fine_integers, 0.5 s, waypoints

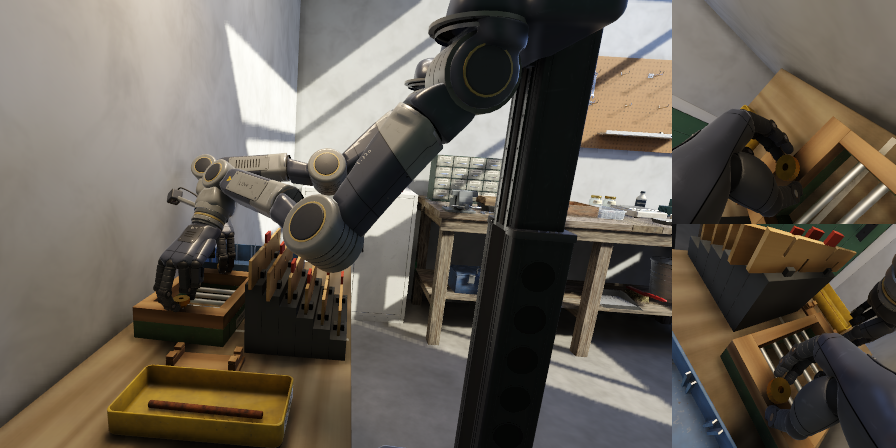R 541 -24 80, 0 0 -100, -54 84 0, 33, tips 15 23 125, 24 71 126, 6 71 126, -10 40 66, -22 39 59. L 536 175 80, 0 0 -100, -21 -98 0, 33, tips 15 -23 124, 23 -71 125, 6 -71 125, -10 -40 66, -22 -39 59. Base. Camera 209 765 369, 9 -97 -21, -99 -10 7
54126,-2436,8049,-8913,30115,24,3293,1491,2307,12458,2398,7122,12581,637,7077,12569,-1000,4021,6608,-2154,3873,5936,53637,17495,7984,31204,-3313,50,3273,1477,-2307,12423,2327,-7085,12546,585,-7076,12540,-987,-4040,6618,-2180,-3946,5905,0,0,0

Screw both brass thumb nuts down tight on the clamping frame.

53993,-2467,8056,-10188,29716,59,3271,1495,2261,12464,2395,7128,12579,633,7040,12569,-1003,4021,6610,-2112,3881,5892,53447,17474,7995,31336,-2007,-77,3289,1458,-2288,12423,2325,-7090,12544,584,-7037,12543,-991,-4042,6599,-2130,-3945,5839,0,-1,-2
